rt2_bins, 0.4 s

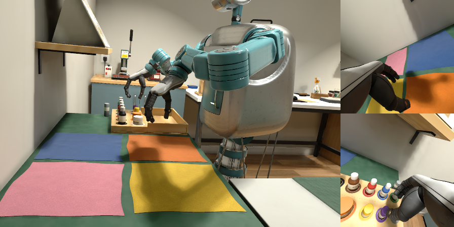R 438 -225 921, 7 16 -98, 91 -42 0, 41, tips 15 19 125, 21 75 125, 4 75 126. L 402 203 930, 0 0 -100, -82 -57 0, 60, tips 15 -10 124, 21 -85 125, 4 -84 125. Base. Camera 570 1006 1131, -24 -94 -22, -97 23 9

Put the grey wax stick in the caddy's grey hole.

0 182 105 138 128 128 128 145 128 128 128 128 128 128 128 128 128 128 128 128 128 128 128 96 128 128 128 128 128 128 128 128 128 128 128 128
